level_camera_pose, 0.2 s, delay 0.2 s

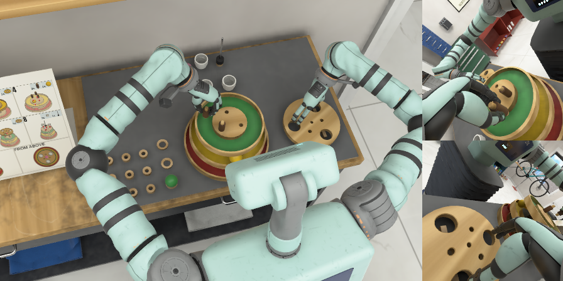R 344 1160 681, 0 100 0, -71 0 -70, 78, tips 13 -6 104, 18 85 106, 4 85 105. L 37 1033 605, 0 100 -2, -100 0 3, 11, tips 13 -28 105, 20 -53 106, 5 -51 105. Base. Camera 1226, 4 89 45, 100 -5 0
R586790420500600500429500430078t500500500i500500500m500500500 L509758401500600498400500503011t500500500i500500500m500500500 B500500500

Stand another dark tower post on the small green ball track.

R586790420499600500429500430078 L524761408500600499400500503000t500492498i500504499m500504499
